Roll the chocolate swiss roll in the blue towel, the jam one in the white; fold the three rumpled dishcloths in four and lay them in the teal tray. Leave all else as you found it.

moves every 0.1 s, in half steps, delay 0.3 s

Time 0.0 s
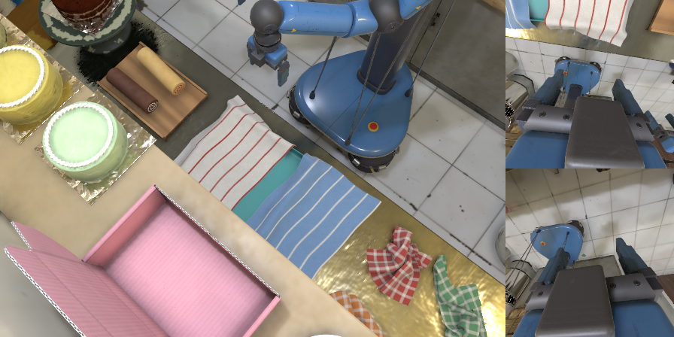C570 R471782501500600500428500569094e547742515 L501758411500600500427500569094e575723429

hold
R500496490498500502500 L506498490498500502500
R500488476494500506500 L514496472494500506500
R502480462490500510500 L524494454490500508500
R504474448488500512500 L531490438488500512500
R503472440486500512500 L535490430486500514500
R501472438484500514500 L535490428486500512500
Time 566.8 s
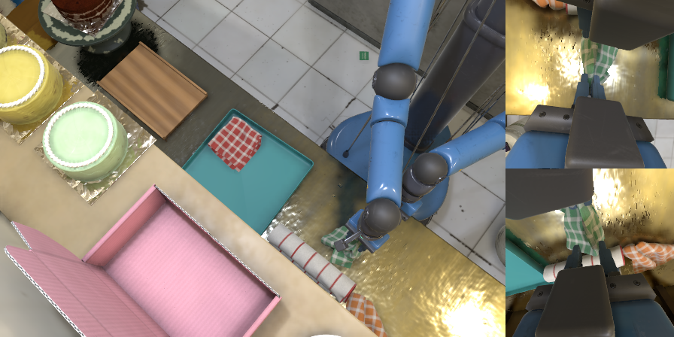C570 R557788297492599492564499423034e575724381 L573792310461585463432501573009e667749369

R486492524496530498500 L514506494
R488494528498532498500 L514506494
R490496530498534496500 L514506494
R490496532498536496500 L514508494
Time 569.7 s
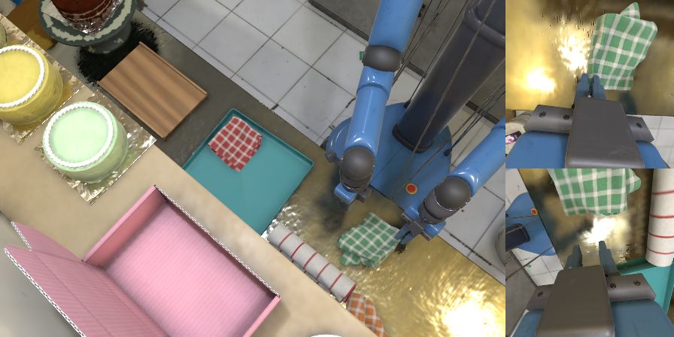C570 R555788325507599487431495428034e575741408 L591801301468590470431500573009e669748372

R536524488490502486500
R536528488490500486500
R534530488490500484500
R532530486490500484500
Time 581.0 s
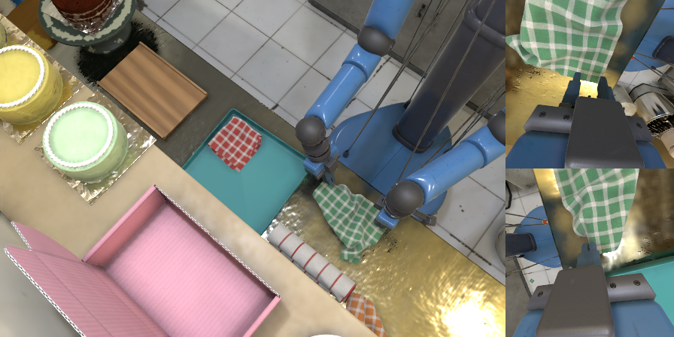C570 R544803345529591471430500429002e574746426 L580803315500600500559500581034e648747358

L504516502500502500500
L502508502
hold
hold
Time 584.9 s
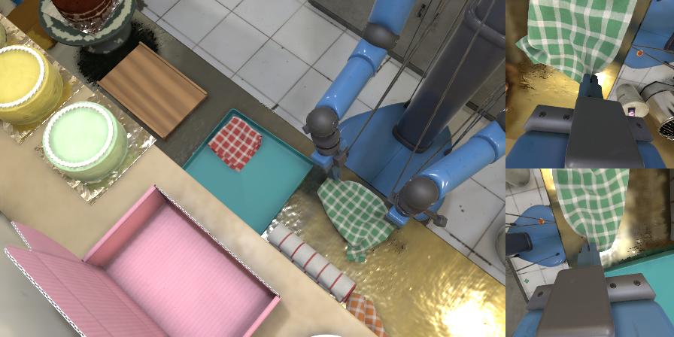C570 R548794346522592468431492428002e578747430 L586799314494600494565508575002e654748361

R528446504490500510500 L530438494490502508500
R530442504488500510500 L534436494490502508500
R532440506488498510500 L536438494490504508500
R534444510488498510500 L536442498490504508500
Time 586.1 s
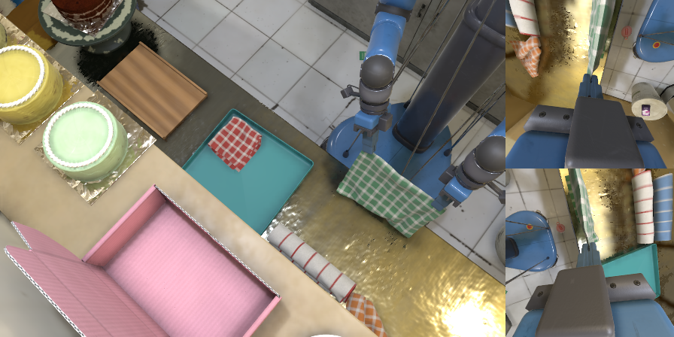C570 R568766355504587451435465433002e589748451 L607767317478595477566532568002e673748376

R526544528510500490500 L526542528510500488500
R516560516516500486500 L516560518516500486500
R508566508518500484500 L508568508518500484500
R502566502516500484500 L502566502516500484500
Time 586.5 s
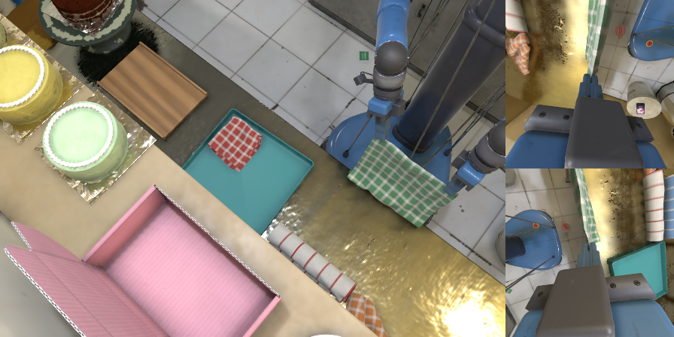C570 R576769364505588452435467432002e591746463 L616770326479595478566530569002e685744385

R500562500514500486500 L500562500514500486500
R500556500512500488500 L500556500512500490500
R500548500510500492500 L500548500510500492500
R500538500508500494500 L500538500508500492500
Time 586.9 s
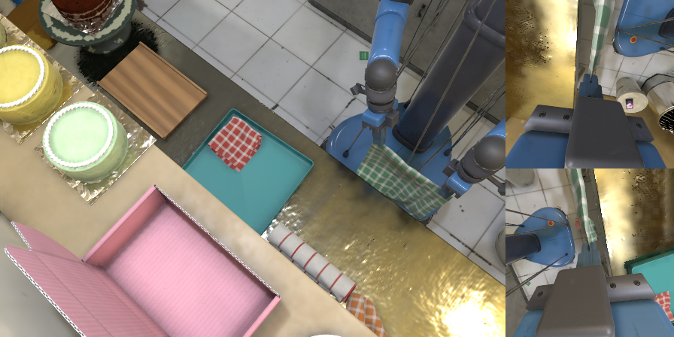C570 R578783365516591463431483429002e592746462 L617785328491599490569513572002e683745384

R498528500506500494500 L500528500506500494500
R498514500 L500514498
hold
hold
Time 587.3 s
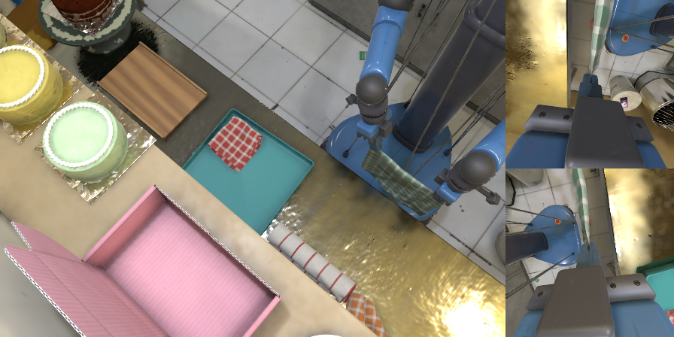C570 R578793365522593469431493428002e592747459 L617795328497600497569504572002e679746381

L500498502
hold
hold
hold
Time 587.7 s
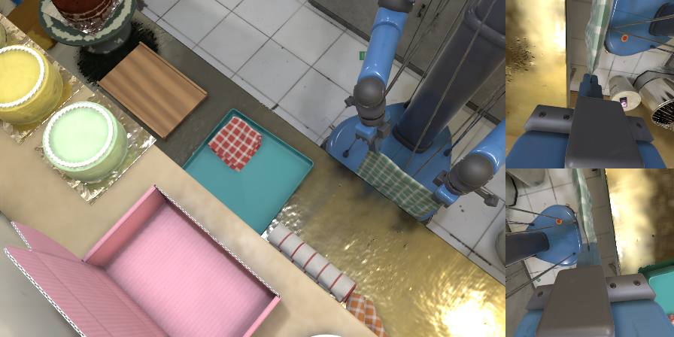C570 R578794365523593470431494428002e591747458 L617796328498600498569503572002e679746381

hold
hold
hold
hold
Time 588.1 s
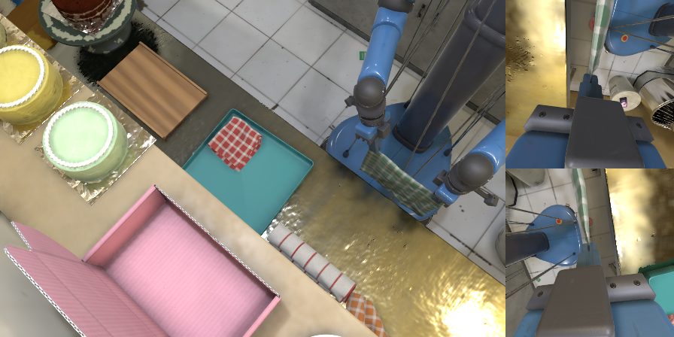C570 R578794365523593470431494428002e591747458 L617796328498600498569503572002e679746381

hold
hold
hold
hold
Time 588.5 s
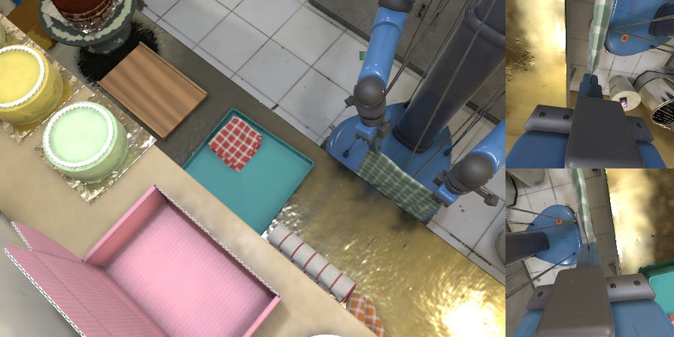C570 R578794365523593470431494428002e591747458 L617796328498600498569503572002e679746381

hold
hold
hold
hold
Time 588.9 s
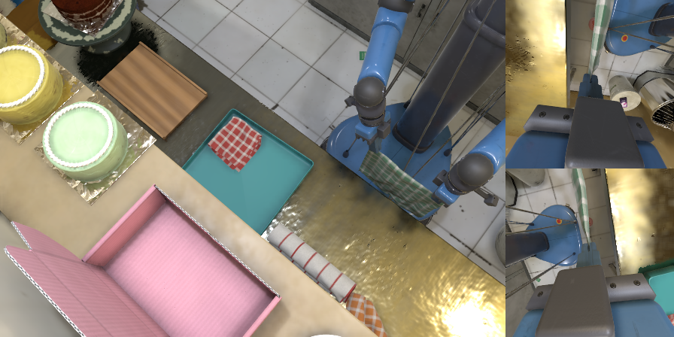C570 R578794365523593470431494428002e591747458 L617796328498600498569503572002e679746381

hold
hold
hold
hold
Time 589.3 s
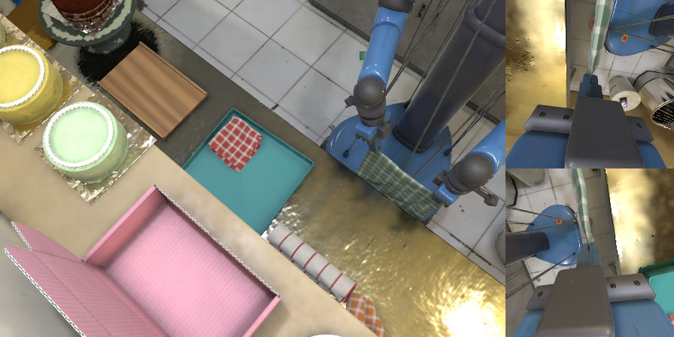C570 R578794365523593470431494428002e591747458 L617796328498600498569503572002e679746381

hold
hold
hold
hold
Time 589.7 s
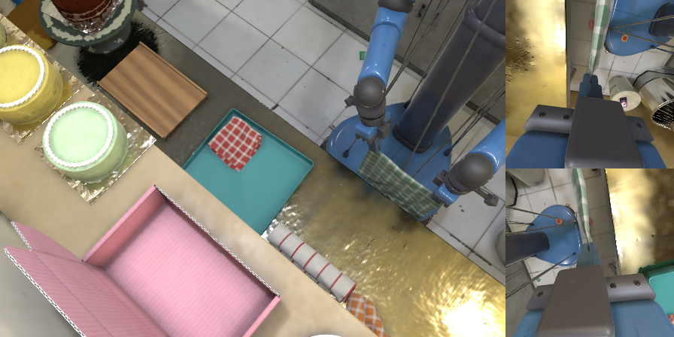C570 R578794365523593470431494428002e591747458 L617796328498600498569503572002e679746381

hold
hold
hold
hold
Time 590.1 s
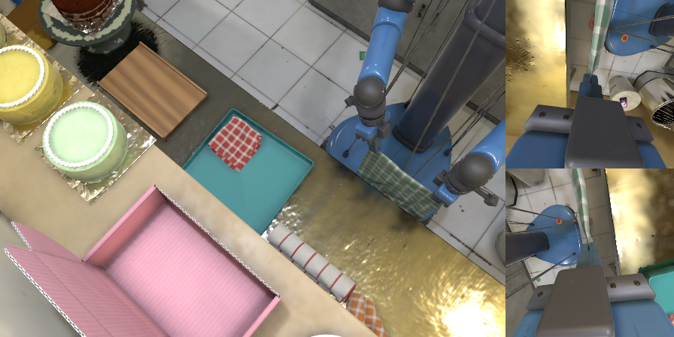C570 R578794365523593470431494428002e591747458 L617796328498600498569503572002e679746381

hold
hold
hold
hold
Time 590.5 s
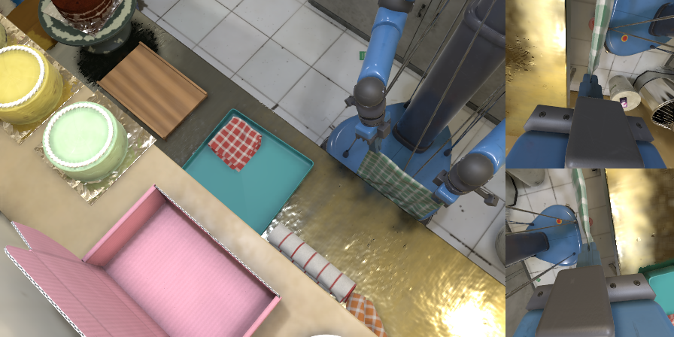C570 R578794365523593470431494428002e591747458 L617796328498600498569503572002e679746381

R496510494 L494510494502500498500
R490522488502500498500 L488520488
R482530482504500496500 L482526482502500498500
R476530474 L478528476504500498500
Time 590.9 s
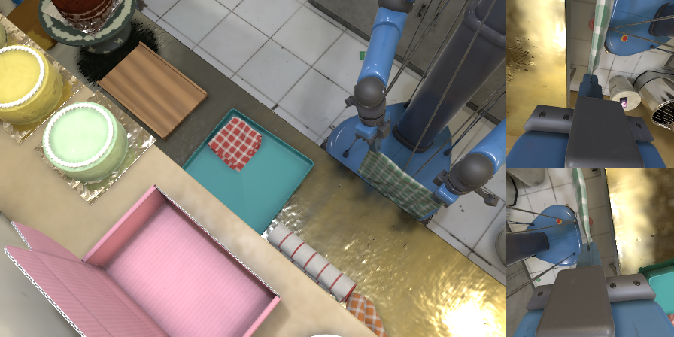C570 R578794365523593470431494428002e591747458 L617796328498600498569503572002e679746381

R472524470502500498500 L474524470
R470516470 L470516468500500498500
R468510468 L468510466
R466506464 L466506466
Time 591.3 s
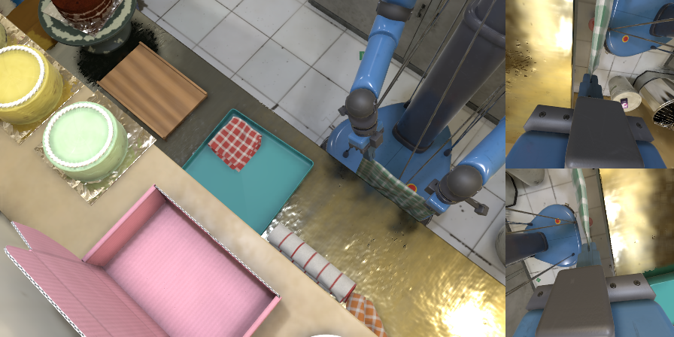C570 R573801361525593472431497428002e590748452 L613802323500600501569500572002e674748376

R466504464 L466502464
R466502464 L466500462
R466498464 L466498462
R466496464 L466496464
